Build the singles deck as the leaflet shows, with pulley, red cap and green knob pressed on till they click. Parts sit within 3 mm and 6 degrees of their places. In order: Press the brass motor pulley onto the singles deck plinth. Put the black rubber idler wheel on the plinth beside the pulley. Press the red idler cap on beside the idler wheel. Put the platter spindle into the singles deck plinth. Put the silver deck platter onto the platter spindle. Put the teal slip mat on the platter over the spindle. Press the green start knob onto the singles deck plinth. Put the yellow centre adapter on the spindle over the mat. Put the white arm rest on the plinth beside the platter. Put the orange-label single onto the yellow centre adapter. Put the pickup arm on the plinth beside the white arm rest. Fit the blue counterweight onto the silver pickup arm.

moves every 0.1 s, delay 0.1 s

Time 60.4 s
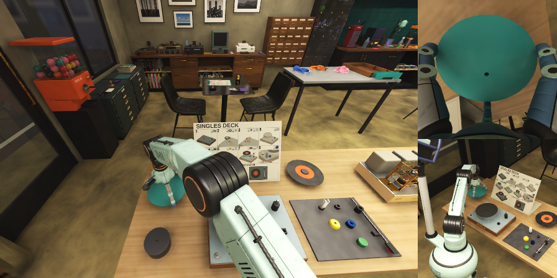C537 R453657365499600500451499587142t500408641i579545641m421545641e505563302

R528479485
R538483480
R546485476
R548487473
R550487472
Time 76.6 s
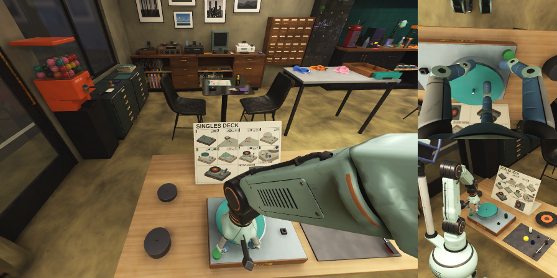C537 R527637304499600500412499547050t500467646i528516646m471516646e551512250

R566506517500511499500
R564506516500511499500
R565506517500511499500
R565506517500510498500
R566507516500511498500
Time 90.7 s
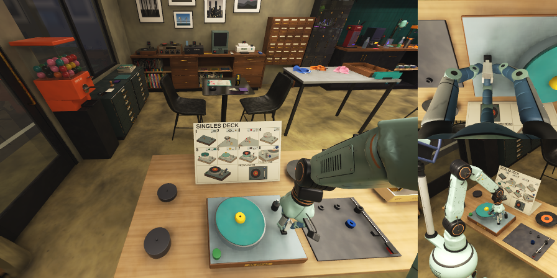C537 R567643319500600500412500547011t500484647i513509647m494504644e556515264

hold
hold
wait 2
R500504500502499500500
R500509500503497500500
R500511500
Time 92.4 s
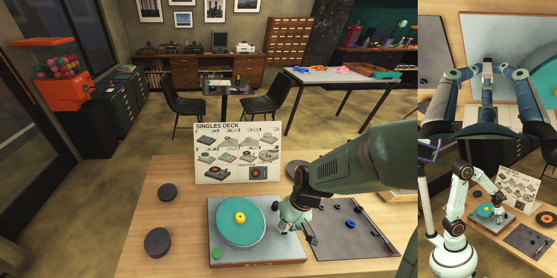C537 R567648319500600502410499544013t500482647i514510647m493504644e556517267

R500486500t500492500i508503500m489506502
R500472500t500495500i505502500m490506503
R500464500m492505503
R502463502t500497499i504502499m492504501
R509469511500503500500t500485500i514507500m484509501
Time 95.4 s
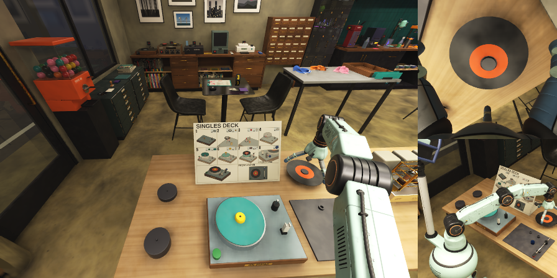C537 R623656394500600500478500598142t500395630i591553632m409553632e589582316

R499522501t500505504i495497503m505497503
R500513500
R500505500t500504504i495497503m505497503
Rt500503503i495497504m505497504
Rt500504503i496498504m505497504
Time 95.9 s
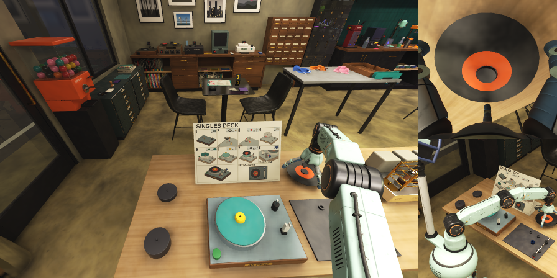C537 R623664395500600500478500597142t500399634i586550635m414550635e589586317

Rt500505503i497498503
Rt500504503i496498503m503498503
Rt500503503i495497504m503498503
Rt500503503m503498503
Rt500501501i501500500m502499502
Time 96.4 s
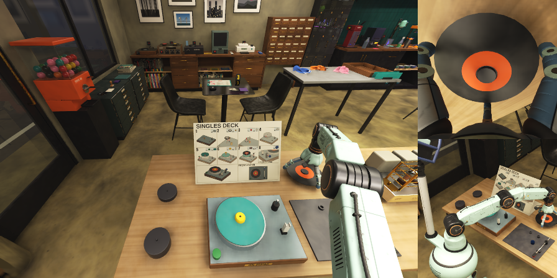C537 R623664395500600500478500597142t500405638i581547640m419547639e589585317

Rt500502501i496498502m504497502
R500501500t500505502i491495504m509495504
Rt500506503
Rm507496504
R500499500i493496504
R500488500
R500475500
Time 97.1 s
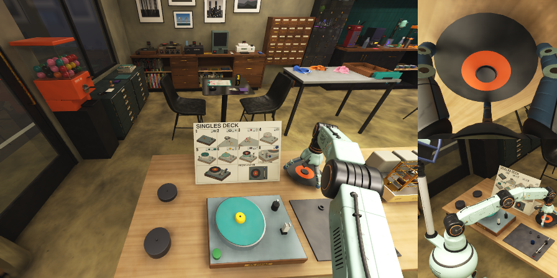C537 R623662395500600500478500597142t500405639i580546640m420546640e589585316

R498467498
R496467495
R493469491
R490470486
R483474478
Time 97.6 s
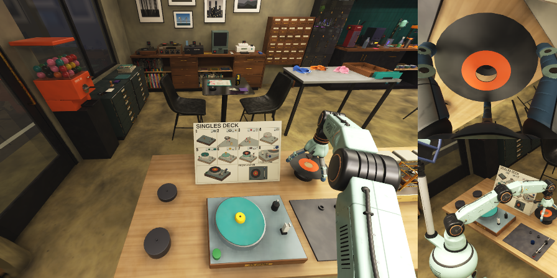C537 R620645391500600500478500597142t500405639i580546640m420546640e586568312

R477477470
R471484461
R465490453
R462495450
R460497451
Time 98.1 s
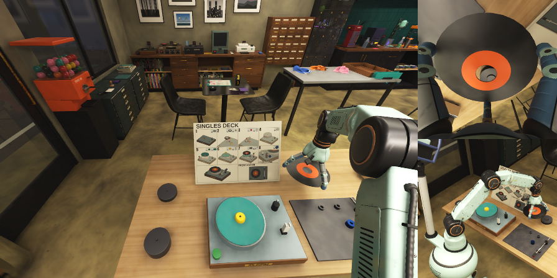C537 R604638369500600501478499597142t500405639i580546640m420546640e574538296

R458498454
R454498456
R451497458
R449497462i494495503
R447498467
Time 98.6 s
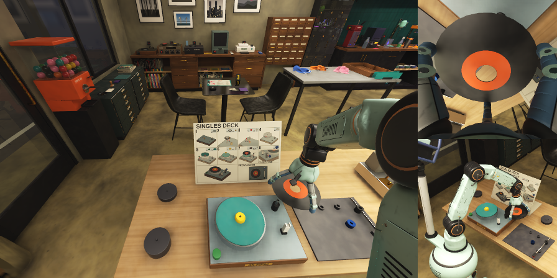C537 R579636346500600501478499598142t500405639i580546640m420546640e561522278

R444498470
R443498473
R441498476
R440498478t500506503i493496504m505496503
R441499480
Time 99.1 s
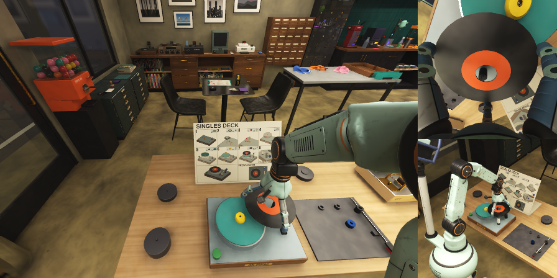C537 R548635331501600501478500598142t500405639i580545640m420546640e551516266

R448502482
R457506485
R472512491
R485517495
R494513499
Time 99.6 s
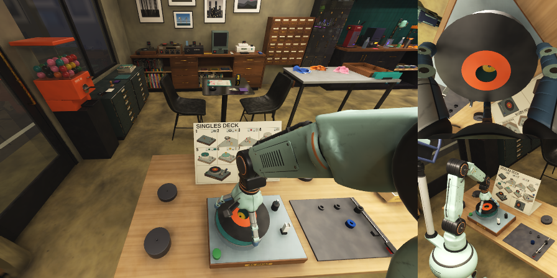C537 R529640324500600500478500598142t500405639i580546640m420546640e547516265

hold
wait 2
R500500500
hold
hold
R499504501
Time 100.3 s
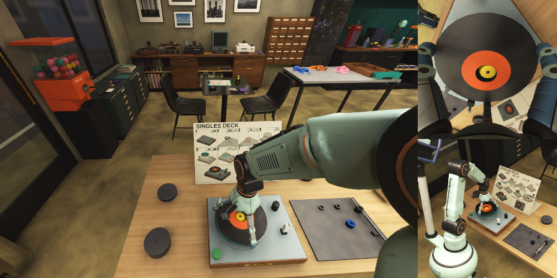C537 R528641324500600500478500598142t500405639i580546640m420546640e546517266

R498508502
R499510502
R500510500
R500507499
hold
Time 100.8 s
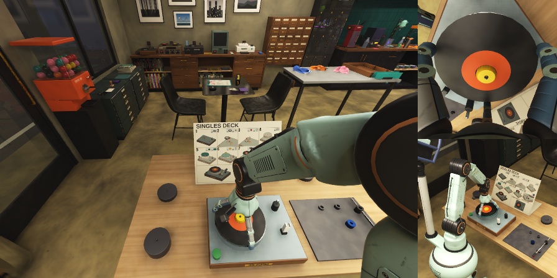C537 R528646324500600500478500598142t500405639i580546640m420546640e545518270

R500500500
hold
Rt500505502i495496503m504497502
Rt500502501i498499501m501499501
R500501500t500499499i501501499m499501499
Rt500497498i503502498m497502498
R500498500t500495496i505502496m496502496
R501486500t500493494i508504494m493504494
R505475501t500507505i495497504m506497505
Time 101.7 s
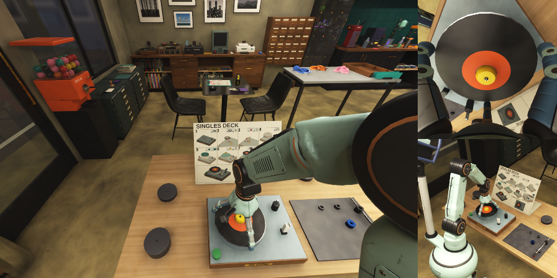C537 R528645324500600500478500598142t500401636i583548637m416548637e546518268

R520478503500498500500t500513509i490495508m510495508
R536488505500496500500i489494509m512494509
R550495508500495500500t500511507i489494507m513493507
R560499509500495499500t500509504i488493504m512493504
R565500509500495499500t500508503i487493502m511494502
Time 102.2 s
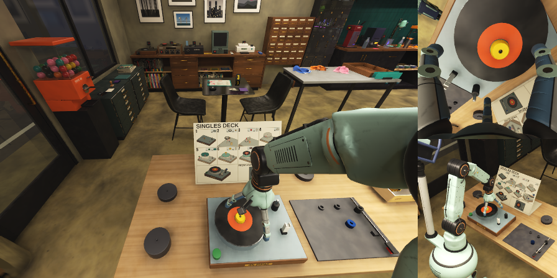C537 R545637327499600500472500596142t500415645i573542645m428542646e552516264

R565500508500494499500t500507500i489494500m511494500
R564500509500494499500t500505500i490494500m509494500
R566500510500494499500t500505500i490494500m509494500
R565501510500494499500t500510500i490494500m510494500
R564501509500494499500t500510500i490494500m510494500
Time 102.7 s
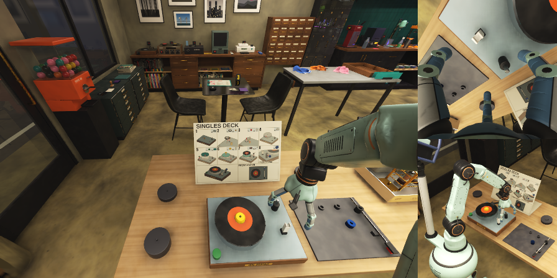C537 R580637332499600500462500592119t500426647i555532647m444532647e561519271

R565501509500494499500t500510500i490494500m510494500
R565500509500494499500t500509500i490494500m510494500
R564500509500495499500t500509500i490494500m510494500
R564501509500495499500t500509500i490494500m510494500
R565501510500494499500t500509500i490494500m510494500
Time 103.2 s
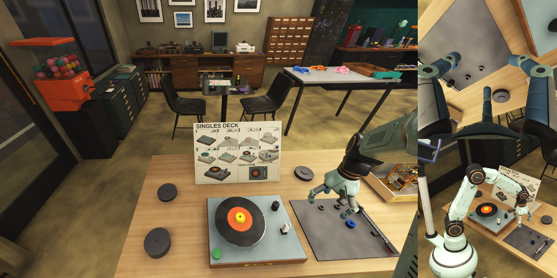C537 R615637337499600500452500588085t500442647i540523647m459523647e577526280

R563501510500494499500t500510500i489494500m511494500
R563502509501494499500t500509500i489494500m511494500
R559504508501494499500t500511500i495497500m505497500
R550510507500495499500t500512500i495497500m505497500
R537517506500497499500t500513500
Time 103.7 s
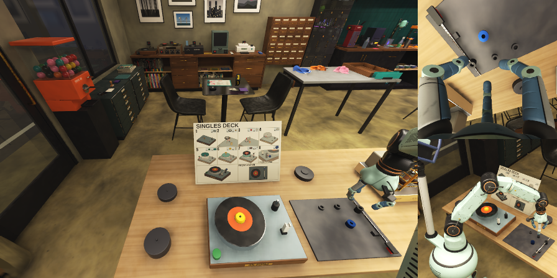C537 R648638342499600500442499582054t500458647i527516647m472516647e595540287

R523524504t500512500
R511529502t500503499i494497498m506497498
R504529501t500504500i499500500m501500500
R501525500
R500515500500499499500t500503500
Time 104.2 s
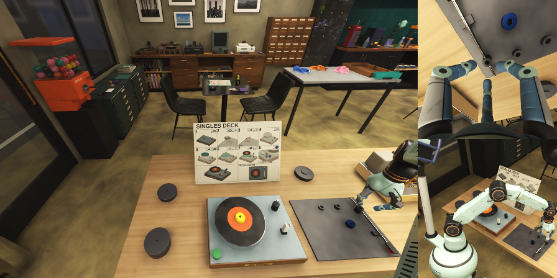C537 R657651343499600500441500581039t500470647i523513646m477513646e602549291

hold
Ri501500500
hold
hold
R500510501500501500500
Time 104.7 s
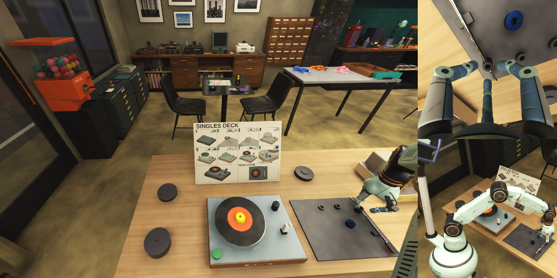C537 R657654343500600500440500580040t500472647i524514647m476514647e602550291

R500520502
R500523501
R499519500t500505500i496497500m505497500
R499512500
R500505500t500505500i495498500m505497500
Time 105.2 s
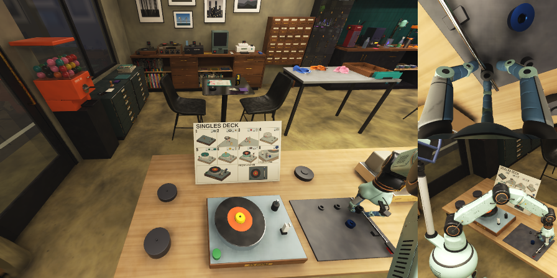C537 R657663343500600500441500581033t500476647i522512647m479512647e604554293

Rt500505500i495498500m505497500
Rt500505500i495498500m505497500
R500501500500500501500t500505500i495497500m505497500
Rt500505500i495497500m505497500
Rt500501499i499499499m501499499
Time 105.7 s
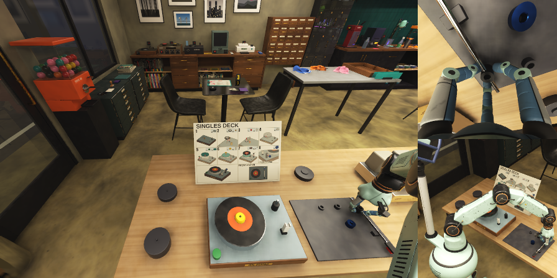C537 R657663344499600500441500581022t500481647i516510647m484509647e604555293

Rt500504498i495497497m505497497
Rt500507496i491494495m509495495
Rt500509496i489493494m511494494
R500498500
R500488500
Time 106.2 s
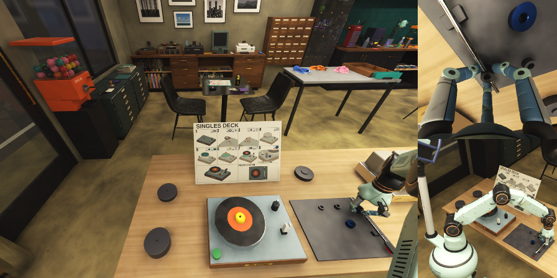C537 R657663343499600500441500581019t500482646i515509646m485508646e604555293

R498477500m510494495
R489475499
R478478499
R464482499
R452484498
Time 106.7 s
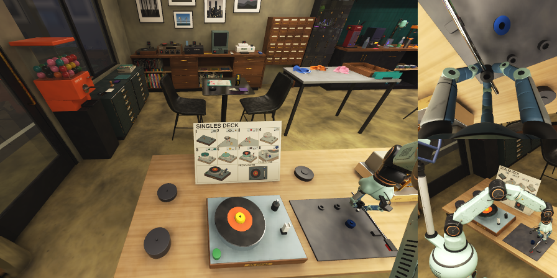C537 R648652343500600500441500581019t500482646i515509646m486508646e596544290

R445484498500500500500
R443484498
R442484498
R442484498
R443484498
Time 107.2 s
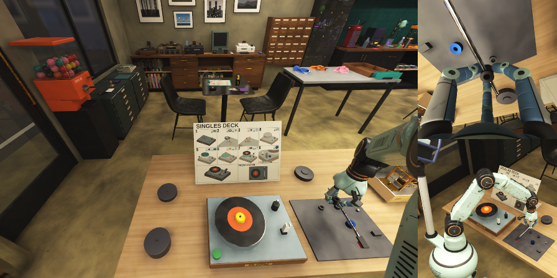C537 R617643342500600500441500581019t500482646i515509646m485508646e578530284

R443484498
R442485498
R441484498
R443484498m509495496
R444486498
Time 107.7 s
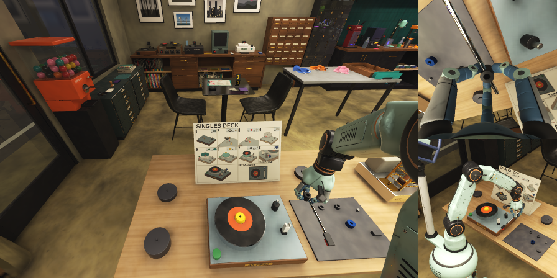C537 R585635340500600500441500581019t500482646i515509646m485508646e562521275

R450490499
R458496499
R473506500
R486514500
R494511500
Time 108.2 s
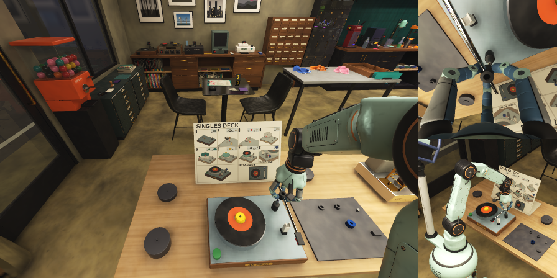C537 R566635339500600500441500581019t500482646i515509646m485508646e556519273

hold
hold
hold
hold
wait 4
R500505501497498500500
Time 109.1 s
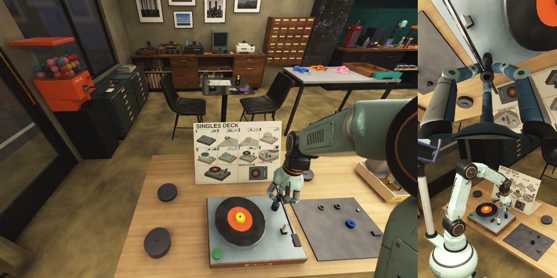C537 R566636340499600500441499581019t500482646i515509646m485508646e556519273

R500510502494497499500
R500513502495498499500
R500513501498499500500
R500513499
R500512499
